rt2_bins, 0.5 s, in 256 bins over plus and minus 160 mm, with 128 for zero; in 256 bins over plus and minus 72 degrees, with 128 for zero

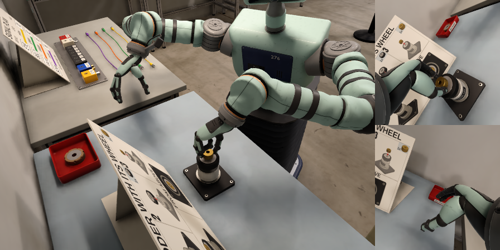R 599 -234 176, 21 35 -91, 87 -50 1, 70, tips 13 -2 105, 18 81 106, 4 81 106. L 629 37 107, 0 0 -100, -76 65 0, 12, tips 13 -23 105, 12 -58 105, 5 -37 54. Base. Camera 1042 287 619, -61 -45 -65, -55 83 -6

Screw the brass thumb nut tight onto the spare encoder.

0 128 128 128 128 128 128 33 128 128 128 128 128 128 128 128 128 129 128 129 128 129 33 255 127 129 128 128 128 128 128 127 127 128 128 128
